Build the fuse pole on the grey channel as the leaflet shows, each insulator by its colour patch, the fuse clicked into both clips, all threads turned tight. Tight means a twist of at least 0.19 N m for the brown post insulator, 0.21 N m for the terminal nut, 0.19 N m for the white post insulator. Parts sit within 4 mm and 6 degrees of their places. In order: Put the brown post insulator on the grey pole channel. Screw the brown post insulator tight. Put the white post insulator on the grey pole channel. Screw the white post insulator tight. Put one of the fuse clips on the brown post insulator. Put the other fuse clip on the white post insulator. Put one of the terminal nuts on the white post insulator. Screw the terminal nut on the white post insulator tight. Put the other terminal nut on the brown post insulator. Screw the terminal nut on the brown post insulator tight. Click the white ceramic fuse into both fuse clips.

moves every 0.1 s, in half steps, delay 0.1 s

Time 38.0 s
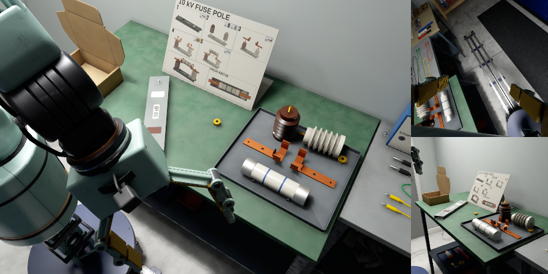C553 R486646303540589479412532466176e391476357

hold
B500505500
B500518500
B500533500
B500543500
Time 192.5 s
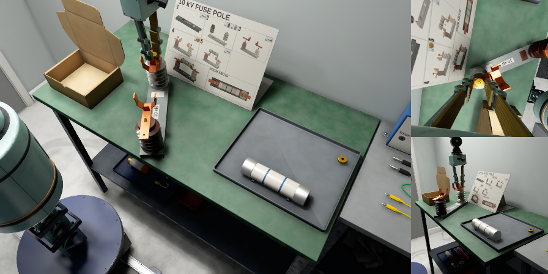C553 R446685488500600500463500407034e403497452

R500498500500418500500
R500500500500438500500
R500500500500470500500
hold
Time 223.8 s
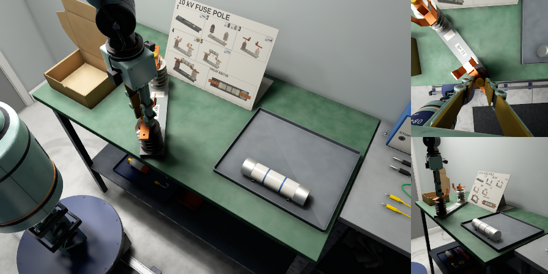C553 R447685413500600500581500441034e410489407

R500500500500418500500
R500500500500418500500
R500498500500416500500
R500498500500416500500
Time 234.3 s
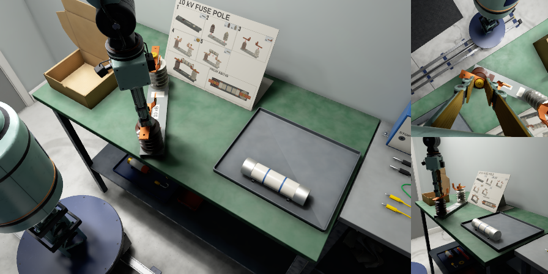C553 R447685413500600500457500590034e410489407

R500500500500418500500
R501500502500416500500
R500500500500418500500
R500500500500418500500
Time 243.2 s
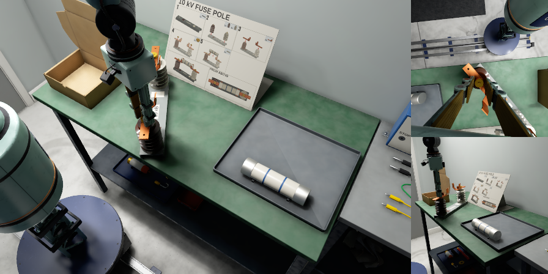C553 R447685413500600500422500562034e410489407

R502500499500416500500
R500500500500418500500
R498500501499418498500
R500500500499418498500
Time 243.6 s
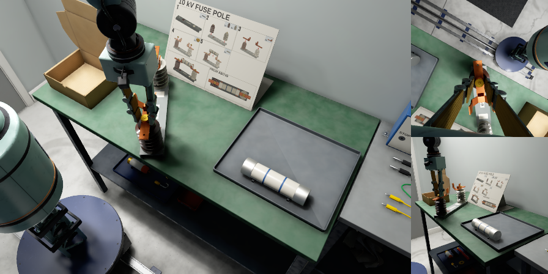C553 R447685413500600500400500507034e410489407

R500500500500418500500
R502500499500418500500
R500500500500418500500
R500500500500416500500
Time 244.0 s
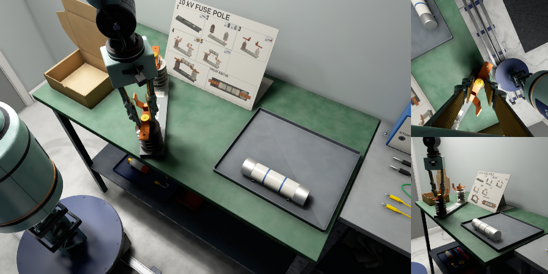C553 R448685413500600500414500449034e410489407

R500500500500416500500
R500500500500418500500
R500500500500438500500
R501500502500470500500
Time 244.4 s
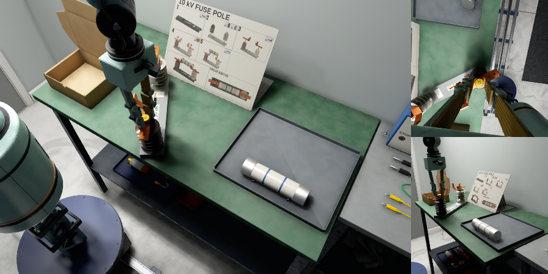C553 R447685413500600500457500410034e410489407

hold
R500500500500502500480
hold
hold
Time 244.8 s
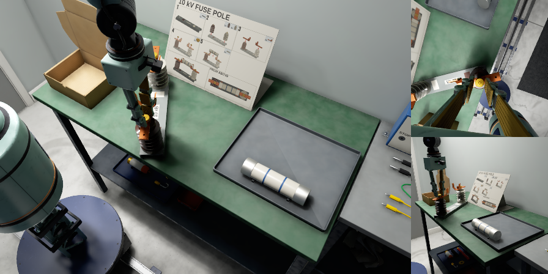C553 R448685413500600500463500407034e411489407

R500500500500500500500
hold
hold
R500500500500534500500
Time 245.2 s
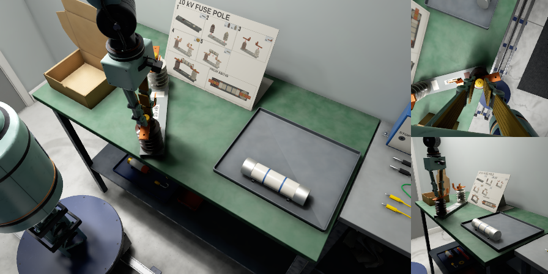C553 R448685413500600500463500407026e411489407

R500500500500568500500
R500500500500584500500
R500500500500584500500
R500500500500586500500
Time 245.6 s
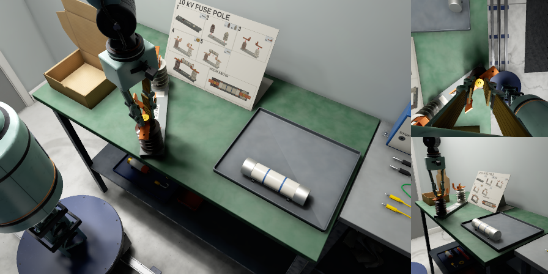C553 R448685413500600500420500440026e411489407

R500500500500586500500
R500500500500586500500
R500500500500584500500
R500500500500584500500
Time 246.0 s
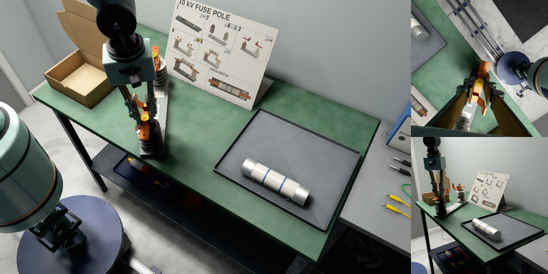C553 R448685413500600500400500498026e411489407

R500500500500584500500
R500500500500586500500
R500500500500586500500
R500500500500584500500
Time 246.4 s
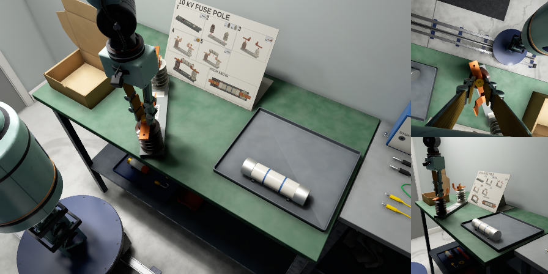C553 R448686413500600500417500556026e411489407

R500500500500584500500
R500500500500586500500
R500500500500584500500
R500500500500584500500
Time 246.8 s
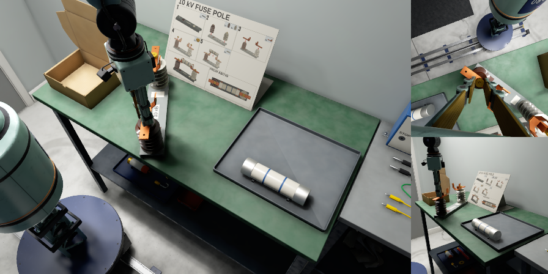C553 R448686413500600500465500594026e411489407

R500500500500584500500
R500500500500584500500
R500500500500584500500
R500500500500586500500
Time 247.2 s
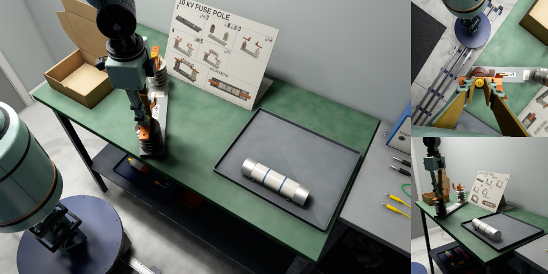C553 R448686413500600500525500597026e411489407

R500500500500586500500
R500500500500584500500
R500500500500584500500
R500500500500584500500
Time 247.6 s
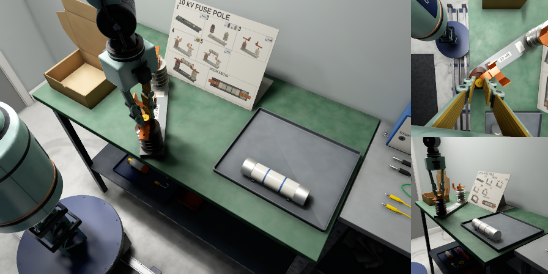C553 R448686413500600500577500564026e411489407

R500500500500586500500
R500500500500584500500
R500500500500586500500
R500500500500588500500
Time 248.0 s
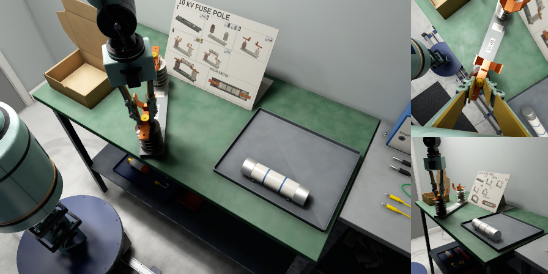C553 R448686413500600500600500508028e411489407

R500500500500574500500
R500500500500542500500
hold
hold
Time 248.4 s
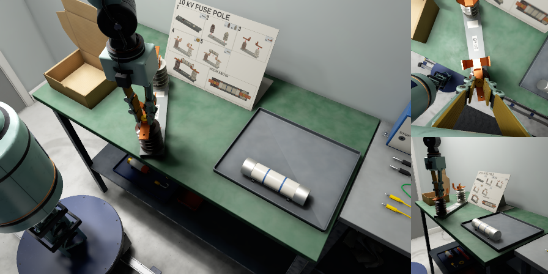C553 R448686413500600500597500474025e411489407

R500500500502522499500
R500500500502542499500
R500500500500536500500
hold
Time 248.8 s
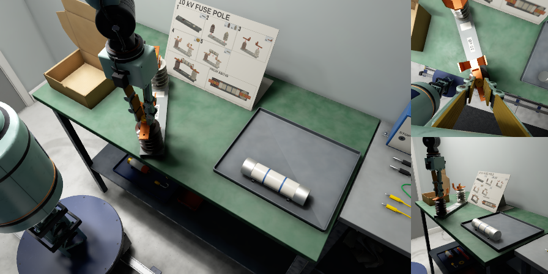C553 R448686413500600500590500457026e411489407

hold
hold
R500500500500502500510
hold
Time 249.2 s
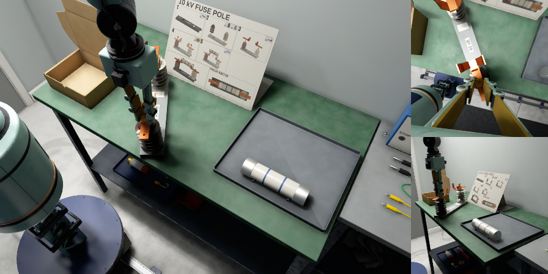C553 R448686413500600500590500456026e411489407

hold
hold
hold
hold
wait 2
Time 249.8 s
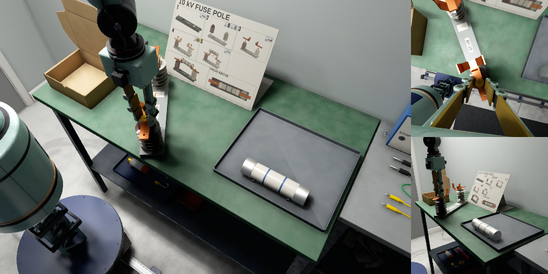C553 R448686413500600500589500455036e411489407

R502470499502502499500
R510442497503506496504
R538444486505526488500
R575474476511548481509
R600504468513560476500
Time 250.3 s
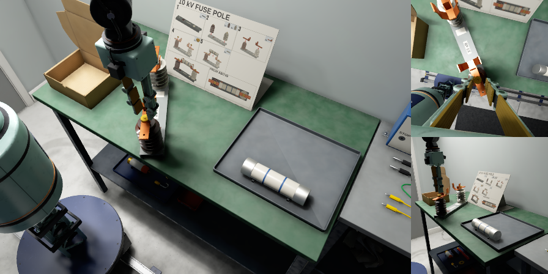C553 R453677412506600502583497444043e402484402

R604516466510562470504
R606526467506560468500
R606530463502558468505
R603534460501554470500
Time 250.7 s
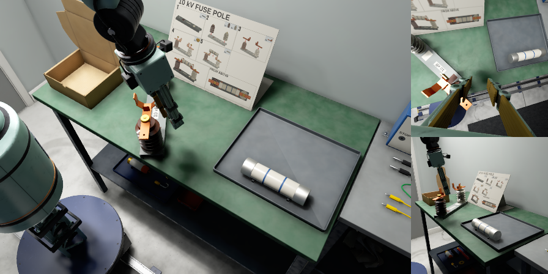C553 R475680405525597503550489414052e412489399

R602534463498552474504
R606536465499550476500
R604536466498550479504
R602536467501552479500
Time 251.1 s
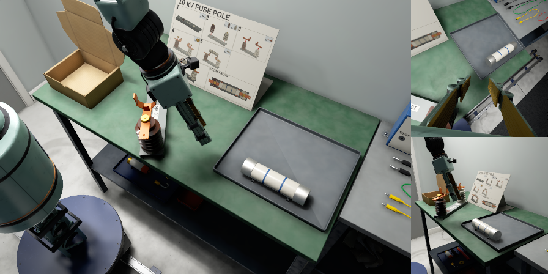C553 R496687397539592492514485402061e427499401

R599536466502550481504
R597536465505548482500
R593536467507546483503
R589536472508544485500
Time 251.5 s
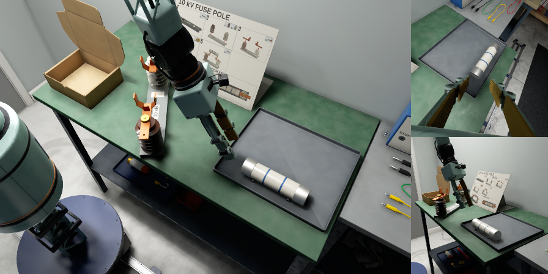C553 R516695390543588480477489403069e441511403

R582536472506540486503
R577538475506536486500
R566540476504530487500
R548538480502520490500
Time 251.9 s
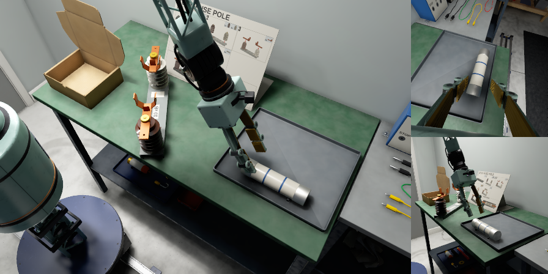C553 R532703384543586473450497413073e453522403

R532534488501508493500
R515518495499502494500
R504508498
R501500502
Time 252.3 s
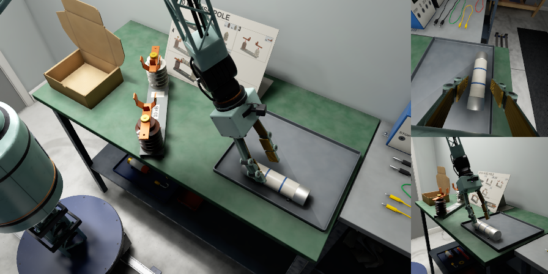C553 R538708381544585470444500417073e457527403

R500500500500500500500
hold
hold
R511518495
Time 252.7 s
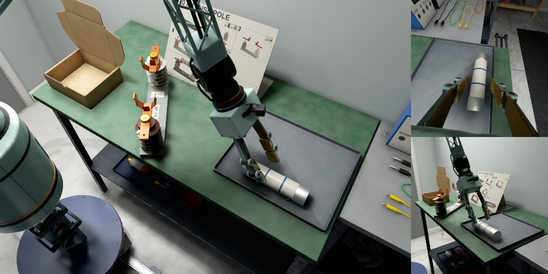C553 R538708381545584470444500417073e457527403

R521536488
R528550484
R526548485
R521538488
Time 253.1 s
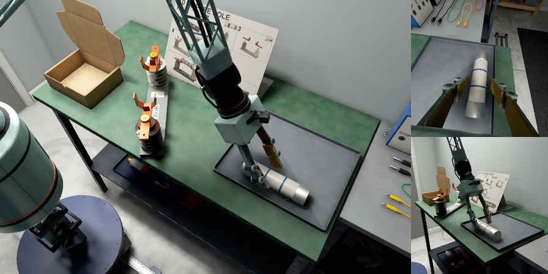C553 R542716379544585470444500417073e463535401

R517530489
R508514494
hold
hold
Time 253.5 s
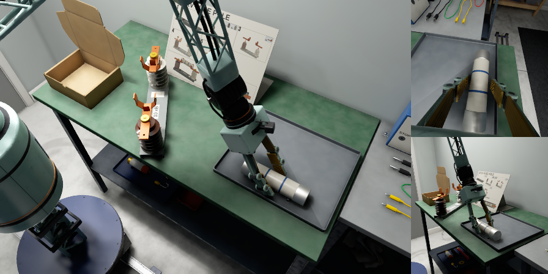C553 R545721377544585470444500417073e466539400

hold
R500500500500500500467
R500500500
hold
